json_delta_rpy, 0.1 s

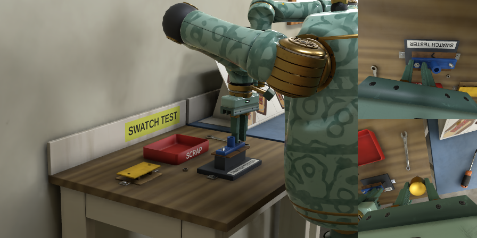R 406 -287 1061, 1 1 -100, 0 -100 -1, 37. L 351 -70 940, 1 0 -100, 19 98 0, 21. Base. Camera -387 1345 1387, 54 -81 -24, -83 -56 1

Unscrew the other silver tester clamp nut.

{"right": {"grip": 0.29}, "left": {"position": {"x": -0.3, "y": -0.5, "z": -0.1}, "rotation": {"roll": -0.1, "pitch": 0.1, "yaw": -11.5}}}
